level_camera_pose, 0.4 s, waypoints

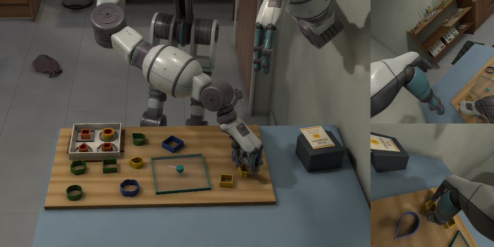R 203 1252 1516, 0 100 0, 69 0 -73, 19, tips 22 30 153, 22 86 154, 9 54 83. L 219 798 1440, 0 100 0, 27 0 96, 119, tips 21 13 152, 30 -130 154, 6 -130 154. Base. Camera 2077, 1 58 81, 100 -1 0
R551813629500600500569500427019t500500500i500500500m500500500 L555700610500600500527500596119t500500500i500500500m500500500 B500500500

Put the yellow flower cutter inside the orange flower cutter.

R549803630500600500569500428004t500505499i500495499m500501498 L555699610500600500527500596119
